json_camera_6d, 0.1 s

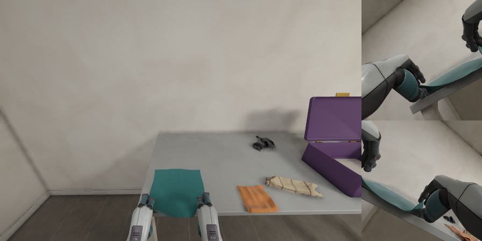R 87 364 552, 0 19 98, 0 -98 19, 19, tips 21 39 153, 30 78 154, 6 80 154. L -128 364 547, -1 19 98, 0 98 -19, 18, tips 21 -38 153, 30 -76 155, 6 -76 154. Base. Head 0 24. Camera 1392, 0 -91 -41
{"right": {"position": [0.087, 0.364, 0.552], "rotation": [-1.000, -0.002, -0.004, 0.001, -0.983, 0.186], "gripper": 0.019, "thumb": [0.021, 0.039, 0.153], "index": [0.030, 0.078, 0.154], "middle": [0.006, 0.080, 0.154]}, "left": {"position": [-0.128, 0.364, 0.547], "rotation": [1.000, 0.002, 0.009, 0.000, 0.983, -0.185], "gripper": 0.018, "thumb": [0.021, -0.038, 0.153], "index": [0.030, -0.076, 0.155], "middle": [0.006, -0.076, 0.154]}, "base": [0.000, 0.000, 0.000], "head": [0.000, 0.420]}

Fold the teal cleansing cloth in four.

{"right": {"position": [0.087, 0.365, 0.552], "rotation": [-1.000, -0.002, -0.004, 0.001, -0.983, 0.186], "gripper": 0.013, "thumb": [0.021, 0.043, 0.153], "index": [0.030, 0.074, 0.154], "middle": [0.006, 0.075, 0.155]}, "left": {"position": [-0.128, 0.365, 0.547], "rotation": [1.000, 0.002, 0.010, 0.000, 0.983, -0.185], "gripper": 0.010, "thumb": [0.022, -0.042, 0.153], "index": [0.030, -0.072, 0.155], "middle": [0.006, -0.073, 0.154]}, "base": [0.000, 0.000, 0.000], "head": [-0.001, 0.421]}
